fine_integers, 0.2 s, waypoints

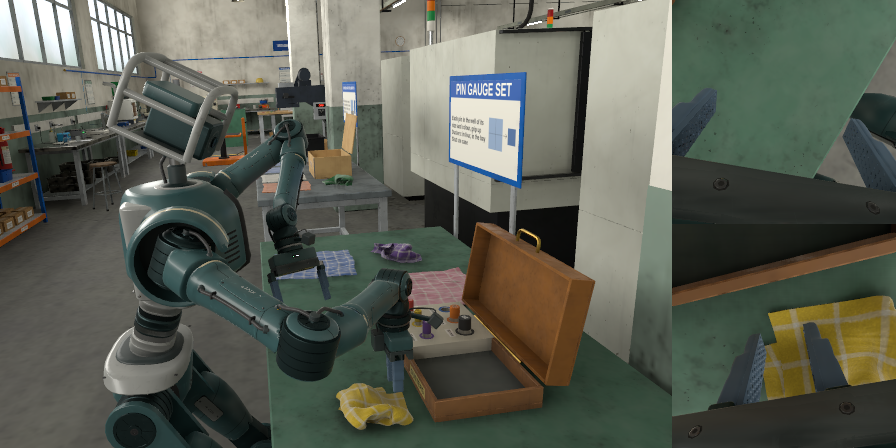R 445 -216 39, 0 -2 -100, 1 -100 2, 34. L 284 15 135, 18 -43 -88, -94 -35 -2, 109. Base. Camera 213 -1155 634, 13 96 -26, 99 -14 -5
44535,-21580,3863,31211,197,33,3378,28387,1451,13538,23136,-16119,5917,10949,0,0,0

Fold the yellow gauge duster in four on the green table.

44532,-21581,2063,31221,197,68,3378,28395,1455,13533,23136,-16116,5916,10949,-1,15,0
